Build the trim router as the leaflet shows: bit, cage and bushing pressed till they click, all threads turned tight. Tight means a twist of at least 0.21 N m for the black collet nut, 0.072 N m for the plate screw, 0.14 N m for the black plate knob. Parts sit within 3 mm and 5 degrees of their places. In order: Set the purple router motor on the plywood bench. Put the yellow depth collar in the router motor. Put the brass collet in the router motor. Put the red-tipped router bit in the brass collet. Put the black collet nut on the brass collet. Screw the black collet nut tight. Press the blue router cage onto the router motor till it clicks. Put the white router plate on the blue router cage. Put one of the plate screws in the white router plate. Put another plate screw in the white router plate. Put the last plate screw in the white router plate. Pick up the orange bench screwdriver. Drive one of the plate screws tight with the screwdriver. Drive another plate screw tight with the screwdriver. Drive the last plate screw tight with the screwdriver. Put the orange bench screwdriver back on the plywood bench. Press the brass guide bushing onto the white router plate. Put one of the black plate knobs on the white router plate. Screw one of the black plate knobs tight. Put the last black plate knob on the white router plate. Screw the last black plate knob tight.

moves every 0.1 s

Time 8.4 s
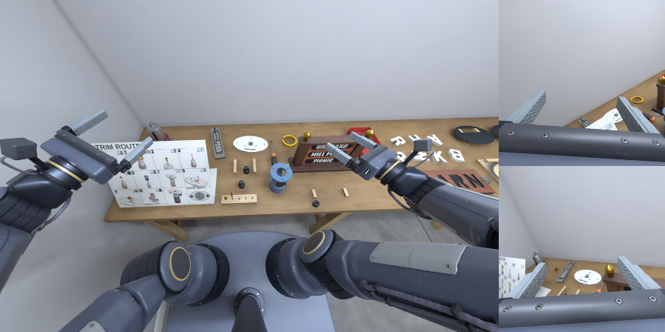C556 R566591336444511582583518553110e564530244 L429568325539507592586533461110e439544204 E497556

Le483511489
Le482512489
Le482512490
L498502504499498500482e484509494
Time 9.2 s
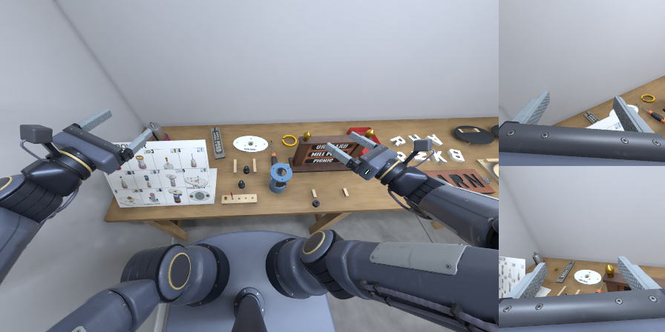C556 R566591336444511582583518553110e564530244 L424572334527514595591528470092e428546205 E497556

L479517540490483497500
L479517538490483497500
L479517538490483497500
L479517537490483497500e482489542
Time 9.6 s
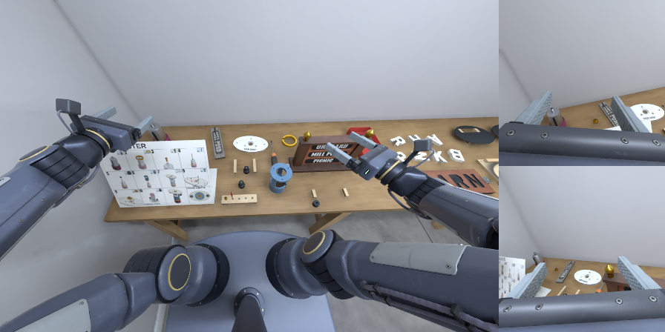C556 R566591336444511582583518553110e564530244 L415580351504527596597521490092e423538221 E497556

L481517536490484498500e482491542
L481516535490483498500e492490546
L480516535491483497500
L481519534491483496500
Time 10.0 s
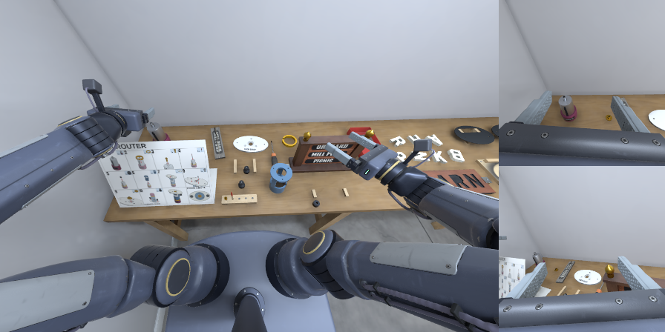C556 R566591336444511582583518553110e564530244 L407587366483541590598517510092e419534241 E497556

L482521532491483496500
L482524530491483495500
L483527528492483494500
L483530525493483493500
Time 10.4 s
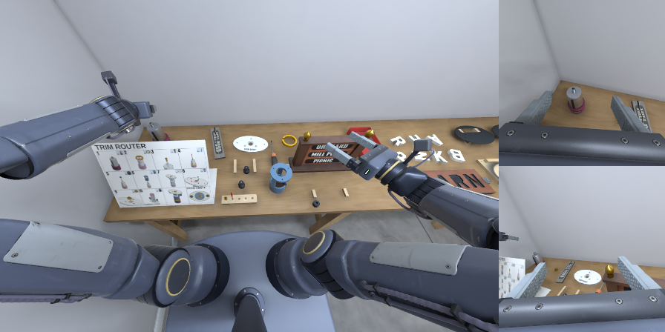C556 R566591336444511582583518553110e564530244 L399598379467554577594512532092e421533262 E497556

L484532523494483493500
L485534521494483492500
L487536520494483492500
L487536520495483491500
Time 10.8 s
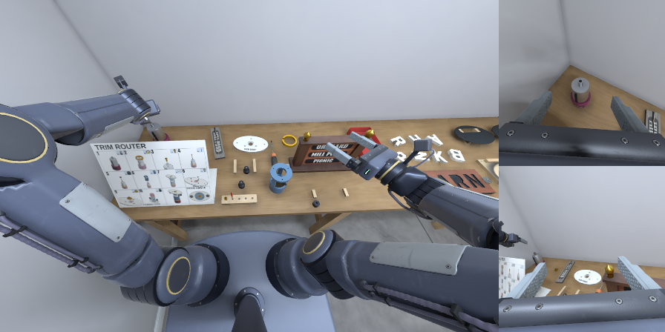C556 R566591336444511582583518553110e564530244 L393613388456565562584506554092e424537283 E497556

L487535519495484492500
L487536518495484492500
L488536519495484491500
L488537519495483491500
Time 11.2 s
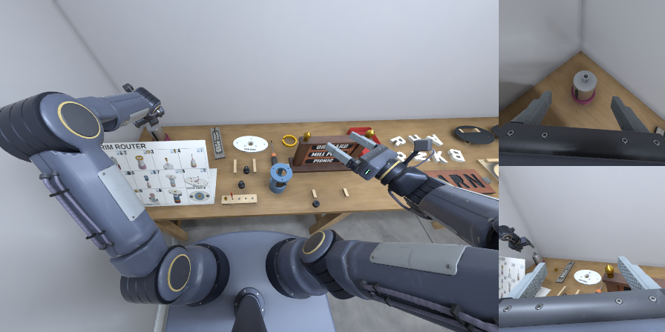C556 R566591336444511582583518553110e564530244 L388628397452575545570501572092e423548301 E497556

L487537519495484492500
L486536519496487493500
L482533519497492496500
L481529518499496498500
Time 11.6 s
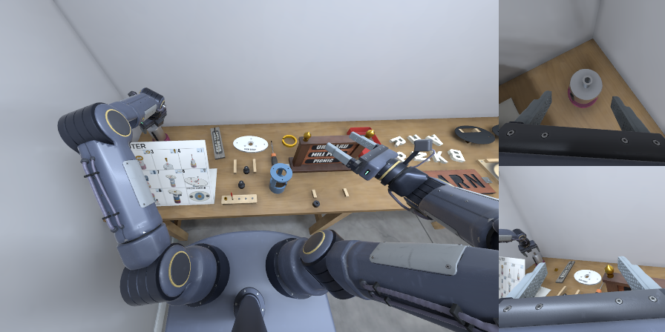C556 R566591336444511582583518553110e564530243 L381644405453583531555500584092e421564316 E497556

L481525515
L485518511
L492508506
L499501501
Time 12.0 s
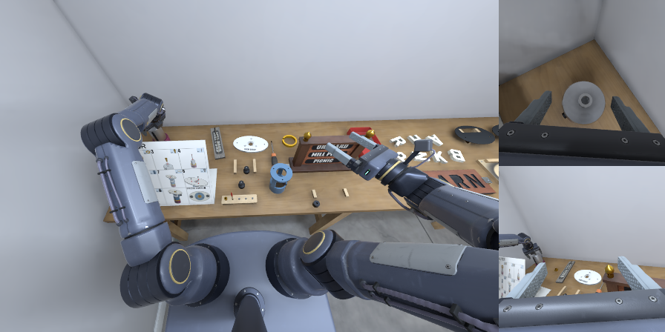C556 R566591336444511582583518553110e564530243 L375652410453583530553500585092e418574321 E497556

L501498499
hold
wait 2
L500498499
hold
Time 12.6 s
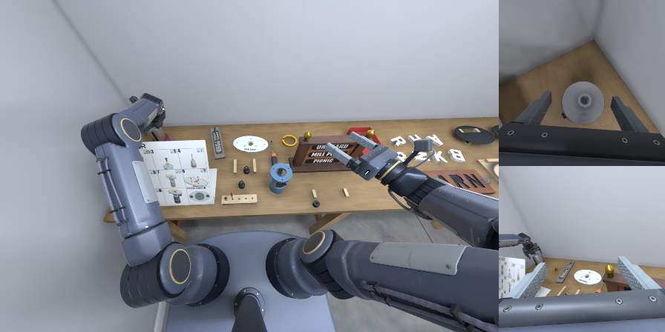C556 R566591336444511582583518553110e564530243 L375652410453583530554500584092e418574321 E497556

hold
hold
L500507499
L499516501
L498522501
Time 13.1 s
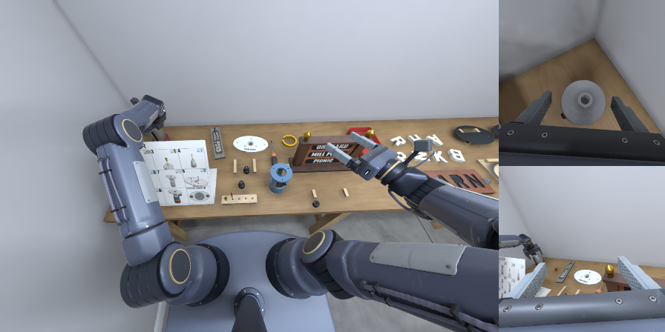C556 R566591336444511582583518553110e564530244 L375655411453583530554500584092e418576322 E497556

L498520502
L499512500
hold
L501498499500500500500
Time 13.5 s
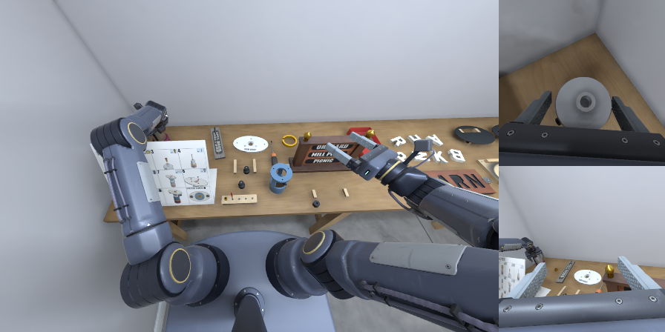C556 R566591336444511582583518553110e564530243 L375661411453583530554500584092e418579323 E497556

L501498499500500500460
L500499499500500500460
L500499499500500500460
L500499499500500500460
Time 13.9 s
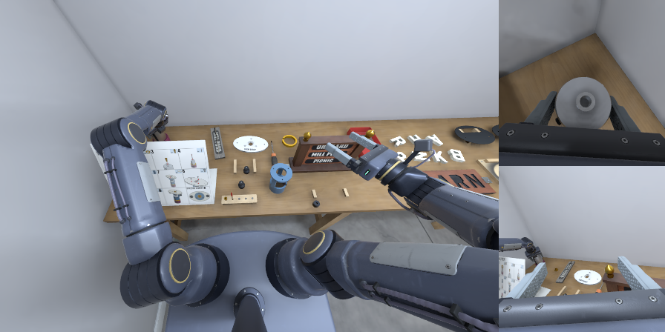C556 R566591336444511582583518553110e564530243 L375660411453583530554500584068e418579324 E497556

L501499499500500500460
L500499499500500500490
L500499499500500500490
L500499499500500500490
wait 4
R492508499499496496470 L500487498
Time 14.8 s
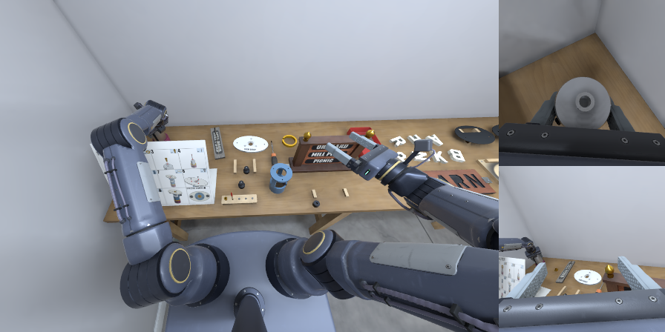C556 R566591336444511582583518553110e564530243 L375660411453583530553500584065e417579324 E497556

R484517500497491493460 L501475497
R478524500496488490460 L502460492503503501500e503470487
R477526499496487489460 L506452486506506503500
R476527498496486489460 L507448483510511506500
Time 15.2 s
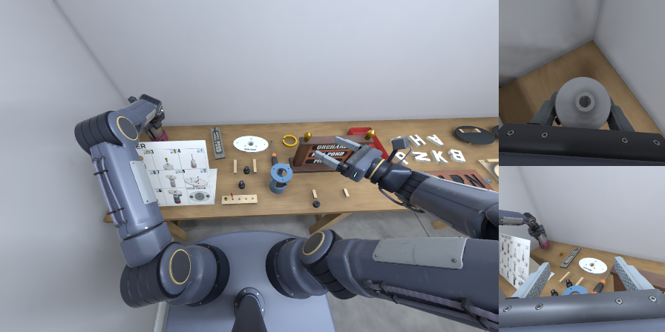C556 R558600336435523572575511565091e568530246 L376649408453581534557498582065e419568317 E497556

R476527499495486489468 L508447485513517508500
R476528500495486488500 L509446486514520508500
R477528500495487488500 L509445486515520508500
R477527500496487488500 L510446487515520508500
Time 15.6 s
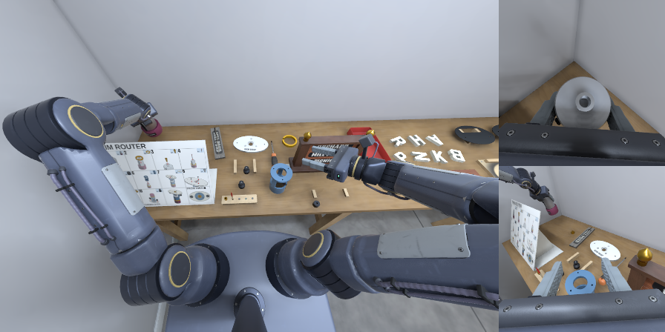C556 R548612336427539556562504578059e574531253 L379628403458567561577491563065e420549300 E497556

R478526500496487489500 L510447487515520509500
R482522499496489491500 L509456488512516507500e531478483
R486517499497491493500 L508465490509513506500e535485493
R488515499497492493500 L506467492509512506500e524490493
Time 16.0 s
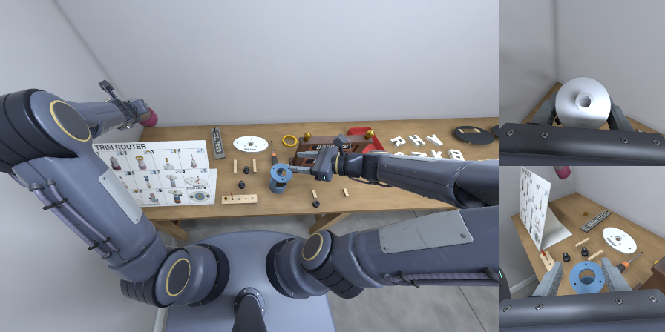C556 R539622337425552541548501588059e579533261 L383611398470552580591491540065e429539290 E497556

R487516499497492493500 L503459490511513508500e510490484
R485517499497491492500 L504451486512516510500
R488515499498493494500 L506445482513519512500
L507443481513520513500
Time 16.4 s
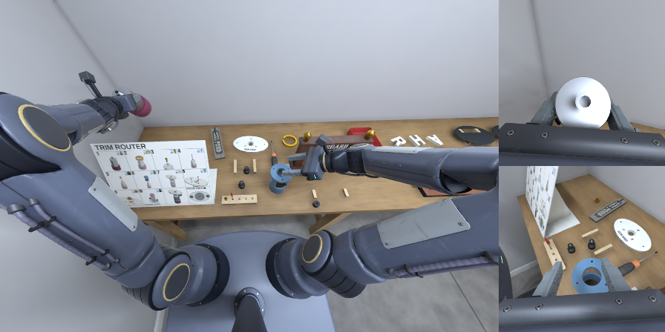C556 R533629337426561529537500593059e582534267 L385594392484535592599499517065e429534279 E497556

R500501498500499499500 L506444480513520514500
L505445480513519515500
L505447479512520515500
L508450476509520514500
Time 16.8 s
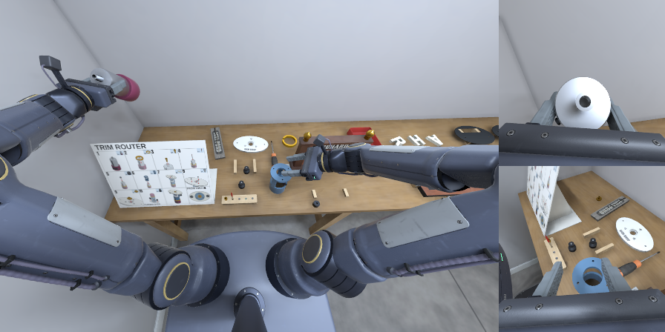C556 R533629337427562529536500593059e582534268 L387572384508519598598519489065e424532266 E497556

L511462471504520513500
L515476465498521513500
L517493460492520511500
L518509459486516509500
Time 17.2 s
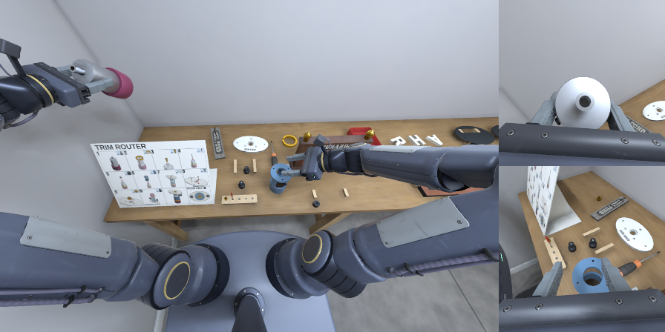C556 R533629337427562529536500593059e582534268 L393564370532528591585533459065e421532256 E497556

L519520458482513507500
L519525459480512506500
L519528459479512506500
L519528459478512506500
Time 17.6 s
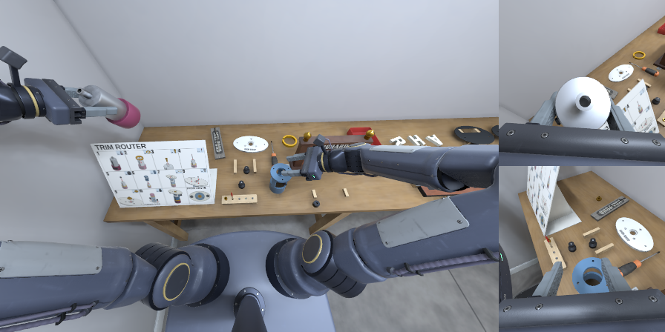C556 R533629337427562529536500593059e582535268 L400575353544557570572524435065e419533248 E497556

L518527459479511506500
L518528457478512506500
L516523462481510505500
L513518469484508504500
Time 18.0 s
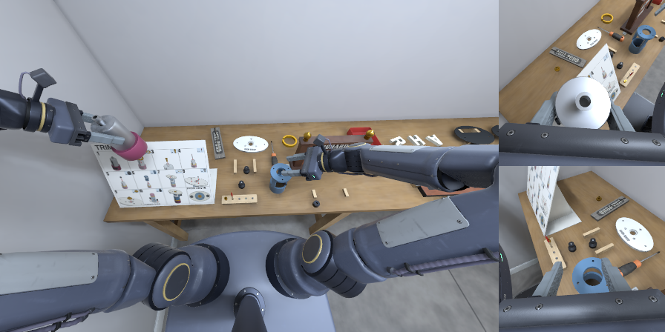C556 R533629337427562529536500593059e582535268 L407588336547578540560506420065e418534244 E497556

L509511480490506503500
L505503491
hold
hold
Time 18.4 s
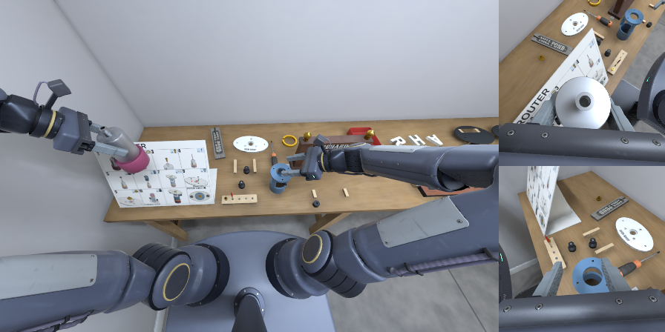C556 R533629337427562529537500593059e582535268 L409592330547583530555500417065e418534244 E497556

hold
L500497499
L500497499
R501499498
hold
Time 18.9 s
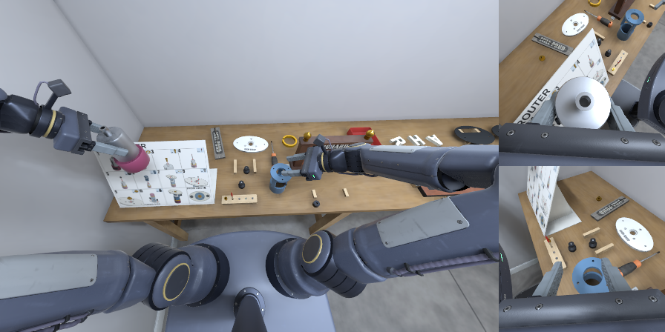C556 R533629337427562529537500593059e582534268 L409592331547583531555500417065e418534244 E497556

hold
hold
B500498500
B499491500
B497480500
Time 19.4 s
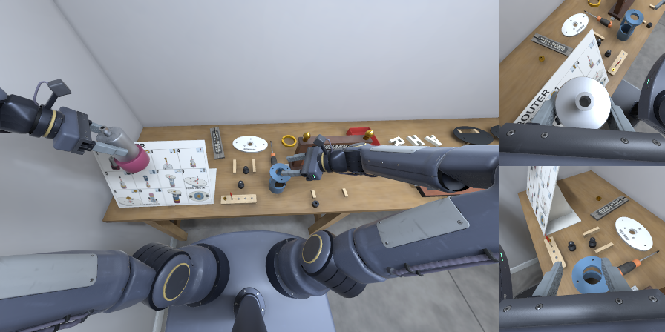C556 R534629337427562529537500593059e582534268 L409592331547583531555500417065e419534244 E497556

B496469501
R504500498 B494458501
B493451501
B492443501
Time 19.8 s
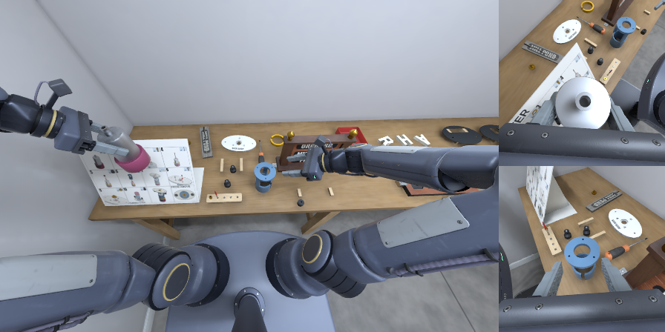C556 R534629337427562529537500593059e579534268 L409592331547583531555500417065e416534244 E497556

B492439502
B492434502
B491432502
B491431502
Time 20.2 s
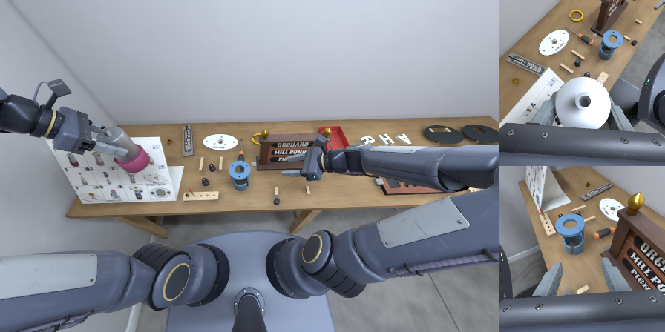C556 R534629337427562529537500593059e578534268 L409592331547583531555500417065e415534244 E497556

B491431502
B492436501
B492441501
B493447501
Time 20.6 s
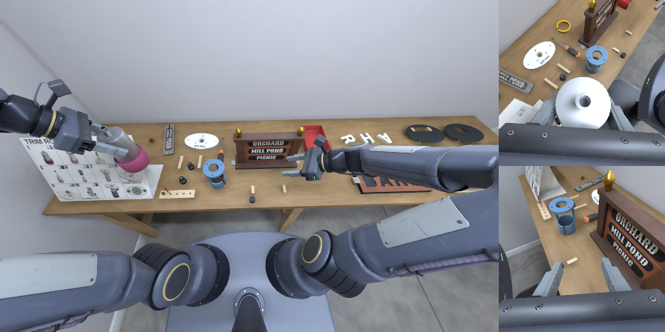C556 R533629337427562529536500593059e578534268 L409592331547583531555500417065e415534244 E497556

B494453501
B495463501
B496473501
B498483500
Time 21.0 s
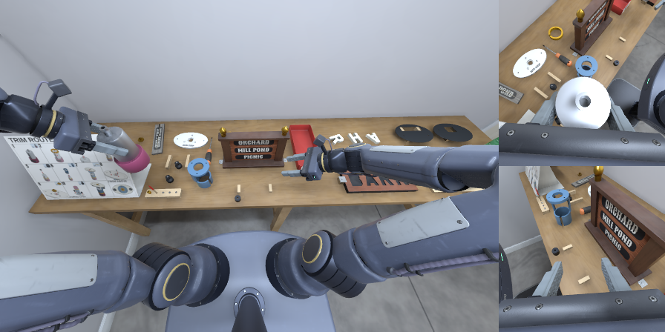C556 R533629337427561529536500593059e580534268 L409591331547583531555500417065e417534244 E497556

hold
hold
hold
hold
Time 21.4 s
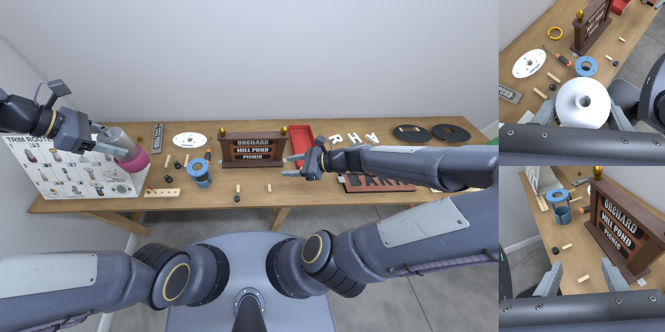C556 R533629337427562529536500593059e582534268 L409592331547583531555500417065e419534244 E497556

hold
hold
hold
hold
L510503497500498500500
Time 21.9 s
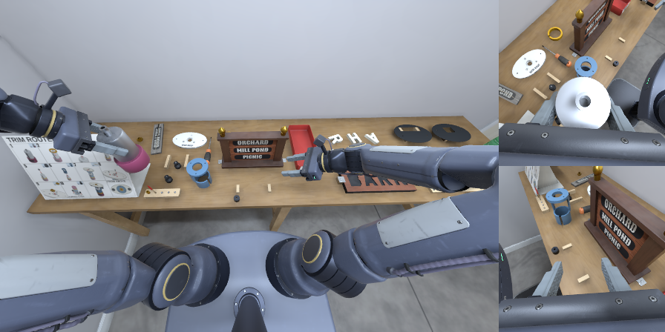C556 R533629337427562529537500593059e582534268 L409592331547583531555500417065e418534244 E497556

L522509496500496500500
L536516495500495500500
L542520495500494500500
L546523495500493499500
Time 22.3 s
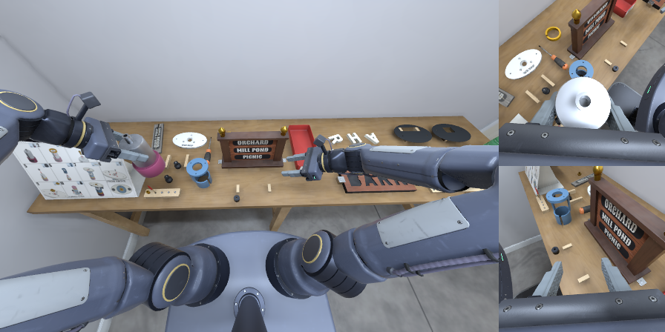C556 R533629337427562529537500593059e582534268 L422599330544583534561500421065e416536235 E497556

L546523494500492499500
L547524494500492500500
L547524494500492500500
L547524495500492500500
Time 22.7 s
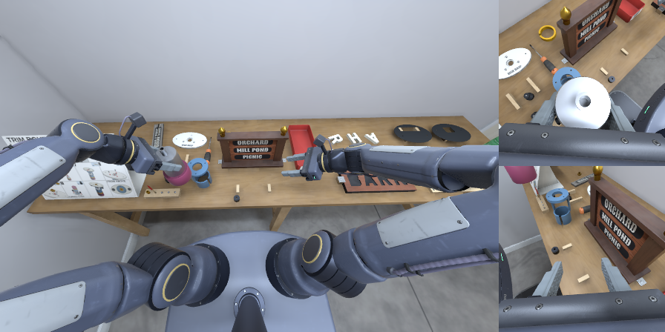C556 R533629337427562529537500593059e582534268 L441611328540583539570500428065e416537231 E497556

L547523497500492500500
L547524500500492499500
L545524504500492499500
L537520507500493500500
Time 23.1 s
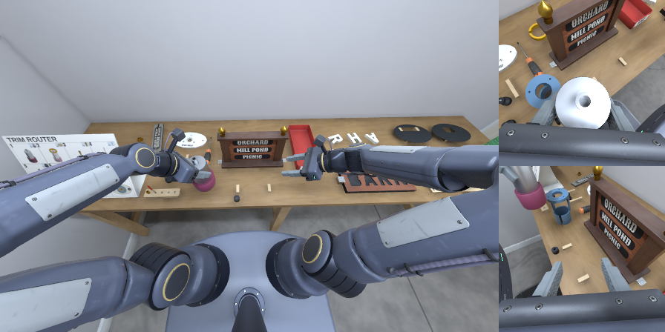C556 R533629337427562529537500593059e581534268 L461622329535583544578500437065e417535239 E497556

L530516509500494500500
L526513509500495500500
L521511506500497499500e512496528
L514506503e516496517
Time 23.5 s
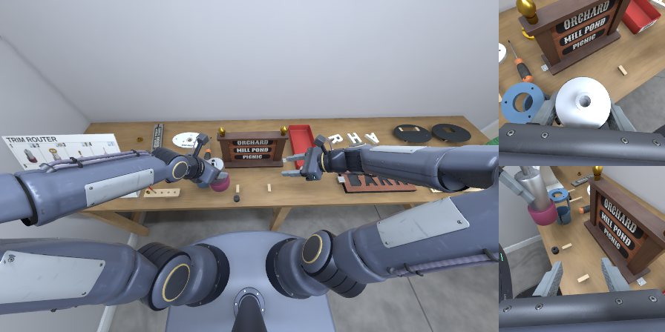C556 R533629337427562529537500593059e581534268 L472630333532583545582500443065e421532253 E497556

L509502502500499500500e520495509
L507501504501498501500e521495507
L507500504e517498505
L506500503501499500500e513499506
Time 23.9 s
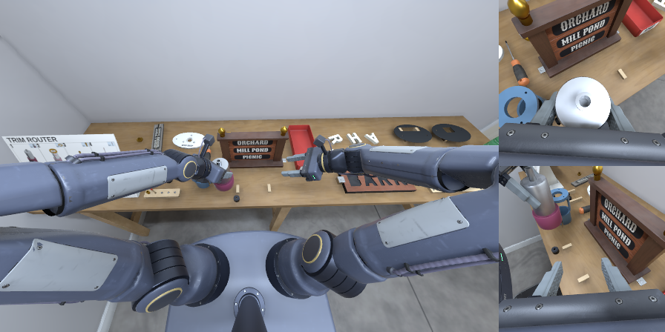C556 R533630337427562529537500593059e581535268 L475632334531583546583500444065e429530257 E497556

L505501502e511500507
L506501503500498500500e511499508
L506501502e511500507
L506501502501499500500e511500506
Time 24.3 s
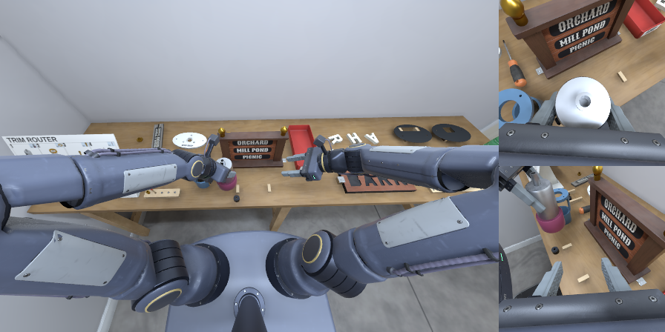C556 R533630337427562529537500593059e581534268 L478634336530583547584500446065e434529260 E497556

L506501502501499500500e510501506
L506501502e511501506
L509503505500498499500e517501509
L521512510500496499500
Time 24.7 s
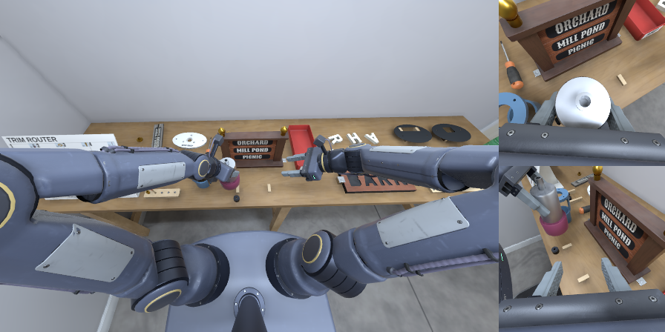C556 R533629337427562529537500593059e581534268 L481636338529583547585500448065e439529263 E497556

L534520517500493500500
L541524521500492501500
L541524521501492500500
L537523518501493500500
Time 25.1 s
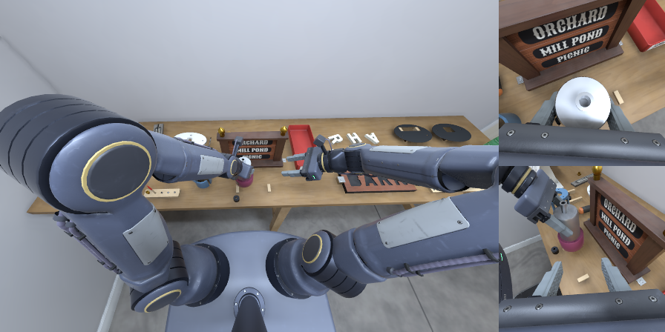C556 R533629337427562529537500593059e581534267 L497646346524583550590500457065e463533277 E497556

L532523515500494500500
L520522509e525519523
L509519503e507514524
L499510500501499500500e499508516
